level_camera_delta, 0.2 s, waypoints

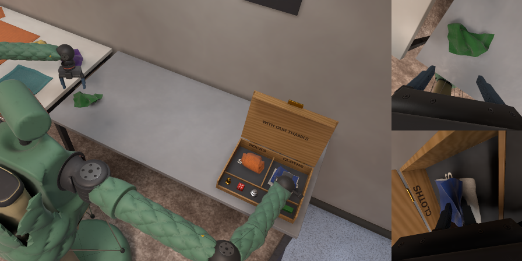R 492 1417 832, 28 79 54, -37 61 -70, 24. L -625 1295 1343, 1 99 -14, 100 0 4, 98. Base. Camera 2258, 3 78 63, 100 -4 0

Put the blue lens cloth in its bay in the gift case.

R499497498500500500501 L500500500 B500500500
